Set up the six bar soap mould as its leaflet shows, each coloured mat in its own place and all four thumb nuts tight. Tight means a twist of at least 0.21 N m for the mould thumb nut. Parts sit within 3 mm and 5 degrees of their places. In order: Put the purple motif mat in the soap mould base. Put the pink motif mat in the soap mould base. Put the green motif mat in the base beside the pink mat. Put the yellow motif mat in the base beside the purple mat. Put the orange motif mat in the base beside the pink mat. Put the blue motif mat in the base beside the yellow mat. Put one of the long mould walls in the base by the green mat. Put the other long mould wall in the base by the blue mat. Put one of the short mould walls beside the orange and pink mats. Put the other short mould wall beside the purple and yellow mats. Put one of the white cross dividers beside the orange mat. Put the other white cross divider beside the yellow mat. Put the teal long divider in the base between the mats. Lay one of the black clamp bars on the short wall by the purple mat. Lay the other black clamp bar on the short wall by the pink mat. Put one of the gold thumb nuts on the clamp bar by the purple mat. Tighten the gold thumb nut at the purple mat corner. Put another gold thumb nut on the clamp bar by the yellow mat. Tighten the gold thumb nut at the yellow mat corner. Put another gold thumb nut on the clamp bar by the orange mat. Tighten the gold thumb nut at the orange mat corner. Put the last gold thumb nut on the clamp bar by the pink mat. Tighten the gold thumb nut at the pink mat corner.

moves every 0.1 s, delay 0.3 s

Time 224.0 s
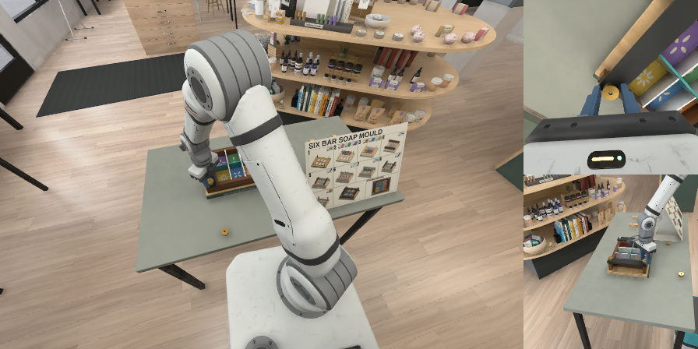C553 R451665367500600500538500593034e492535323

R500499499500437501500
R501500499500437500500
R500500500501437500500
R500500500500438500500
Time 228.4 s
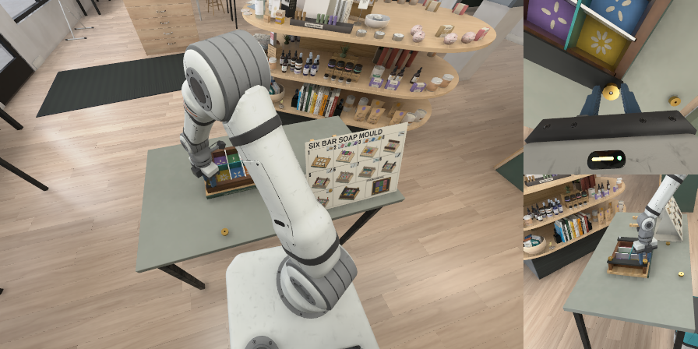C553 R451665367500600500582500443034e491535323

R500500500500437500500
R500499500500437500500
R500499500500437500500
R500500500500438500500
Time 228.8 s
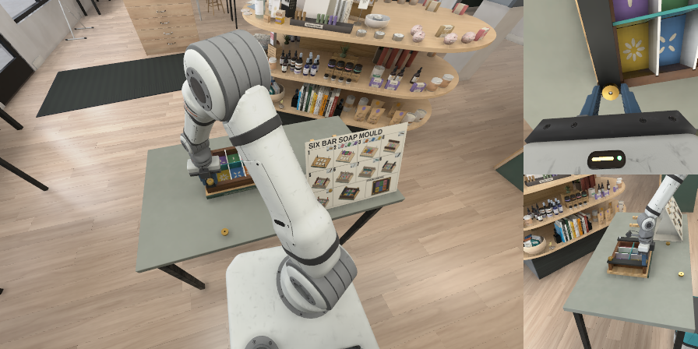C553 R452666367500600500598500518034e492535323

R500500500500438500500
R500500500501437500500
R500500500501437500500
R500500500500437500500
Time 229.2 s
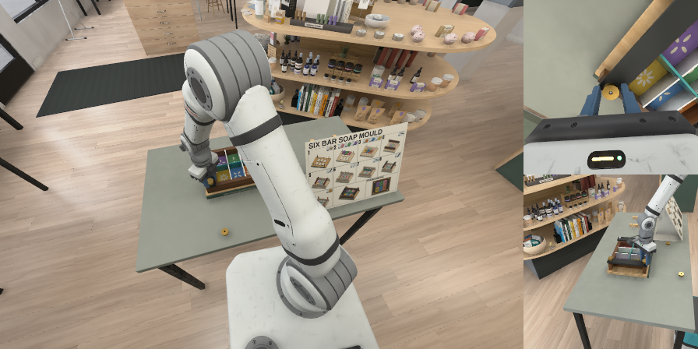C553 R451665367500600499538501593034e492535324

R500500500500437500500
R500500500500437500500
R500499499501437500500
R500499500501437500500
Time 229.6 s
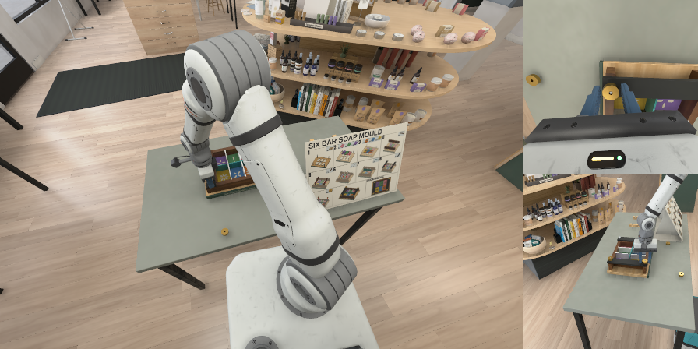C553 R451666367500600499451501587034e492535324

R500500500500446500486
R500500500500487500500
R500500500500533500500
R500500500500558500500
